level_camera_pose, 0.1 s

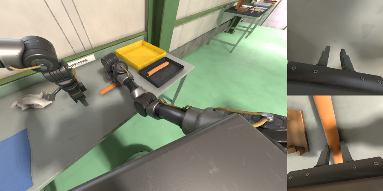R -209 503 504, -11 98 13, 68 17 -71, 27. L -326 437 299, 0 100 0, -67 0 75, 29. Base. Head -22 52. Camera 523, 0 79 62, 100 0 0
R448626376489598513568517429027 L419609325500600500433500575029 B500500500 E500500

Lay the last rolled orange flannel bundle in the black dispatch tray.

R448624376486598516567521429001
